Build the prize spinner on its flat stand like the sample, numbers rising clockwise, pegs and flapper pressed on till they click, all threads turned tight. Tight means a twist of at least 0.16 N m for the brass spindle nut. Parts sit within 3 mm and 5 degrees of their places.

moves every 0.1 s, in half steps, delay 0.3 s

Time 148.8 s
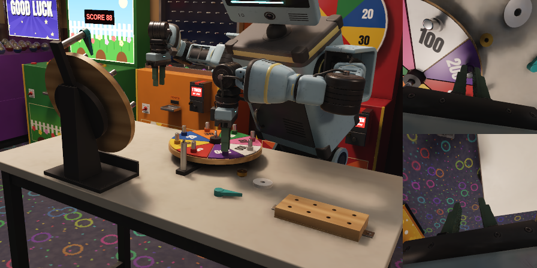C516 R459576681501600499450500413034e482549748 L520599545501600500474501403013e587547509

L502498499500500500513
hold
hold
hold
hold
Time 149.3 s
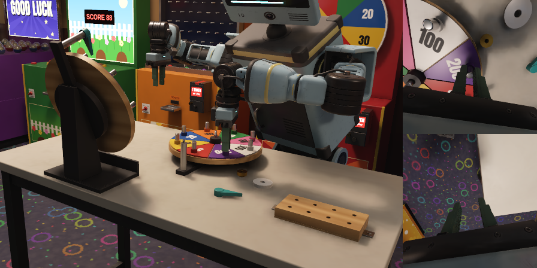C516 R459576681501600499450500413034e482549748 L520598545501600500475501403021e588547509

hold
L501490502
L501472502e498478501
L496462483
L491468453
L486486421500500500518
L484506398
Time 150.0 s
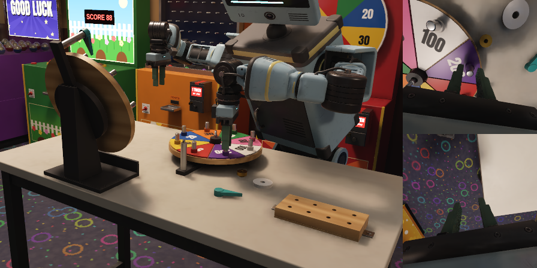C516 R459577681501600499450500413034e482549748 L520595545501600500475501403026e588545509

L483520387498502501500
L482526385
L484532396e500508500
L486540413
L488542438
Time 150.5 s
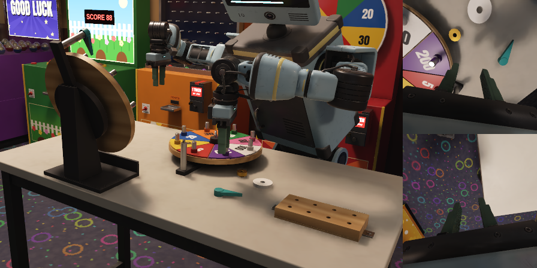C516 R459577681501600499450500413034e482549748 L516593523501600500474500403044e591545508

L493538467
L497526488
L501512497
L500502500498500501500
hold
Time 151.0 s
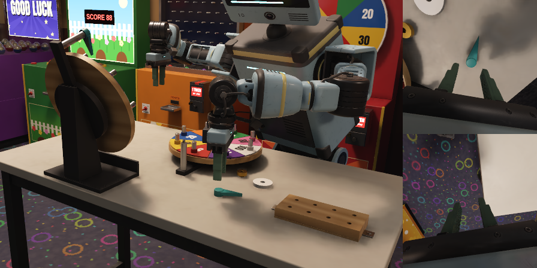C516 R459577681501600499450500413034e482549748 L513603503501600500474500403044e590548508

hold
L500516500500504500500
L500530500500506500500
L503536501
L503532501
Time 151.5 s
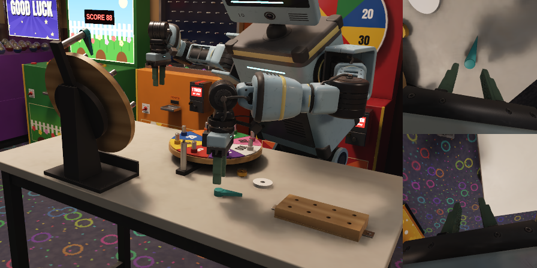C516 R459576681501600499450500413034e482549748 L513604503500600499474499403044e590549508

L500530500
L499524498500500500460
L500514500500500500460
L500504500500500500463
hold
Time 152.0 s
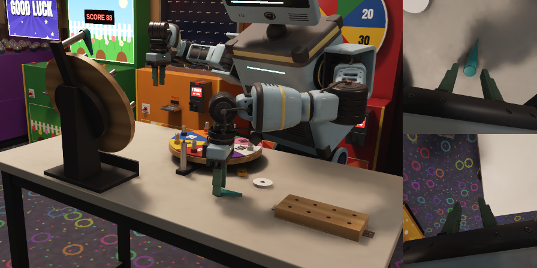C516 R459576681501600499450500413034e482549748 L513613503500600499471499404044e590553508

L500498500500498500500
L499484503500492500500
L495468508500482500500
L488458522500466500500e489476502
L479454538500452500500e482474505
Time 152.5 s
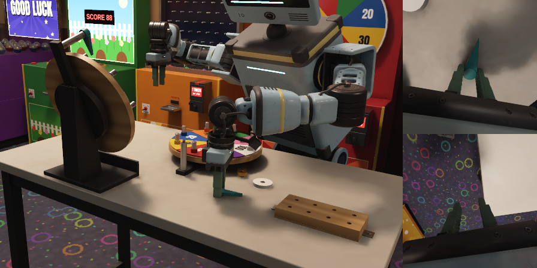C516 R459577681501600499450500413034e482549748 L513614503500600499472500404024e590554508

L472452549500442500500e472476509
L469454559502436499500e465480513
L467452560502432499500e465478516
L467454560500432500500e463478517
L466454561500434500500e463478520
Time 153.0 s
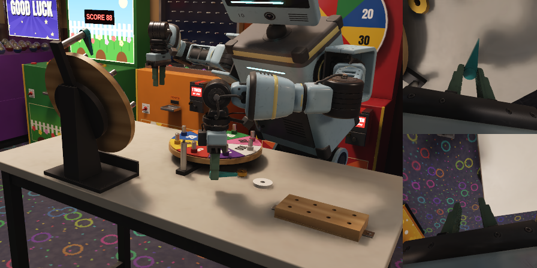C516 R459577681501600499450500413034e482550748 L509604510500600499508499400024e586549509

L467456560502436499500e464480521
L472460552502442499500e470480520
L478470543500452500500
L484476530501466502500
L490486518501480502500
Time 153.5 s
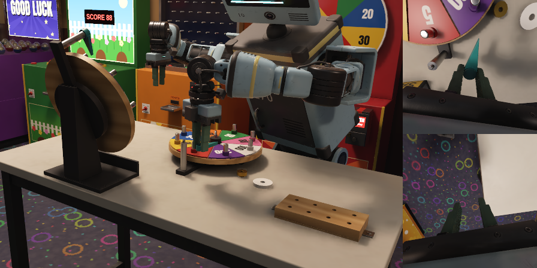C516 R459576681501600499450500413034e482549748 L500591526501600500565499424024e576543514

L495494508500490500500
hold
hold
hold
L487502509
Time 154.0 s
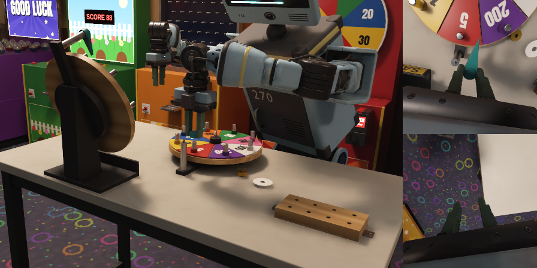C516 R459576681501600499450500413034e482550748 L496585534500600500584500445024e571540517

L472504516500502500500
L467508519
L472510516
L483512511
L493512504
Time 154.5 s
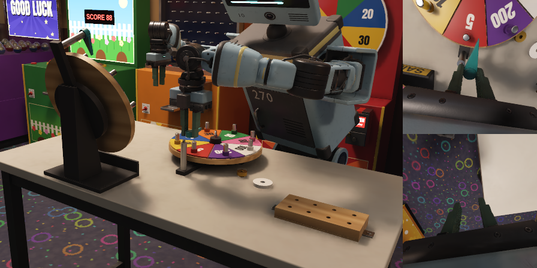C516 R459576681501600499450500413034e482550748 L492586536501600500583499445024e568540519

L498512501
L500512500500502500500
L500508500
hold
hold
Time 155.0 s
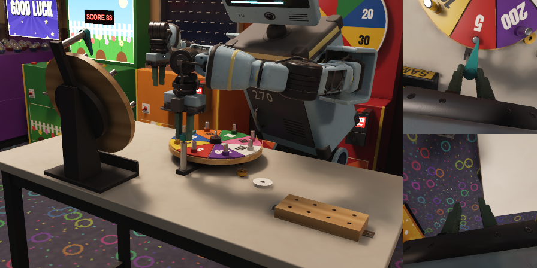C516 R459576681501600499450500413034e482550748 L489589538500600500583500445024e564542522

L500506500
L500512500
L500516500
L499518498
hold
hold
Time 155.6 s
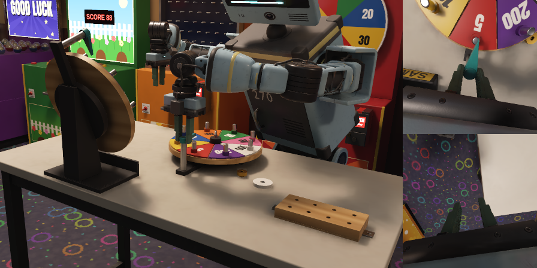C516 R459576681501600499450500413034e482550748 L489591538500600500583500444024e564543522

L500508500
L500500500
L500498500
hold
hold
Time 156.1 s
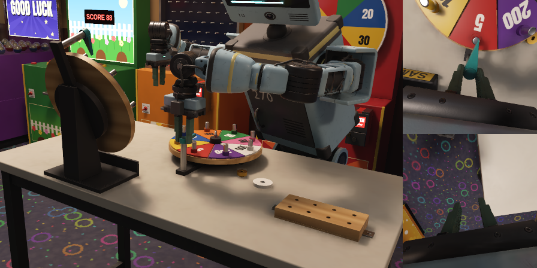C516 R459577681501600499450500413034e482550748 L489591538500600500583500444024e564543522

L500498500500498500514
hold
hold
hold
hold
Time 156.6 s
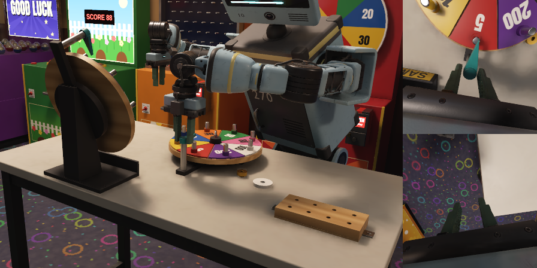C516 R459576681501600499450500413034e482550748 L489591538500600500583500445037e564543522

hold
L502490499
L502470499e503478501
L520462494500500500534
L554468484
L582492472
L600516466
